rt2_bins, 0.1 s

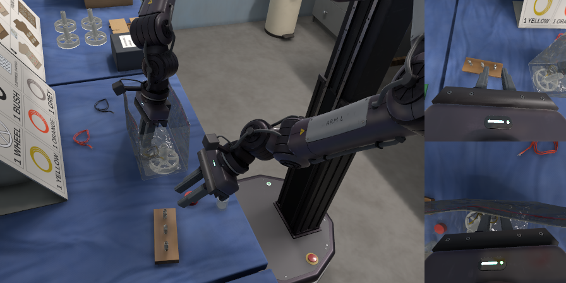R 486 -10 49, 24 13 -96, 12 -99 -10, 21. L 453 216 90, 73 -8 -68, -11 -99 0, 28. Base. Camera 613 687 748, -29 -65 -70, -94 34 8

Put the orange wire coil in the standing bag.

0 128 128 131 128 128 128 207 128 128 128 128 128 128 190 128 128 128
